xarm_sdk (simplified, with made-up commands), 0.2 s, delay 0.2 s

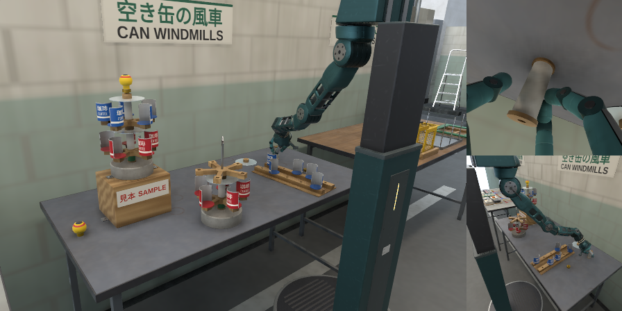R 648 -190 49, 57 -10 -82, 16 99 -1, 29, tips 0 -50 152, 8 5 153, -8 4 153. Base. Camera -715 1093 643, 77 -56 -32, -58 -81 2
arm.set_servo_cartesian([648.1, -190.0, 49.0, -179.6, 35.2, 171.2])
arm.set_gripper_position(166)
arm.move_thumb(0.0, -49.9, 152.0)
arm.move_index(8.1, 4.7, 152.8)
arm.move_middle(-7.7, 4.4, 152.6)
base.move(0.0, 0.0, 0.0)

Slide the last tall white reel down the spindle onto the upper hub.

arm.set_servo_cartesian([648.4, -190.0, 49.4, -179.6, 35.2, 171.2])
arm.set_gripper_position(57)
arm.move_thumb(0.0, -45.9, 154.2)
arm.move_index(4.1, 2.7, 150.8)
arm.move_middle(-4.7, 2.4, 150.6)
base.move(-0.2, 0.0, 0.0)
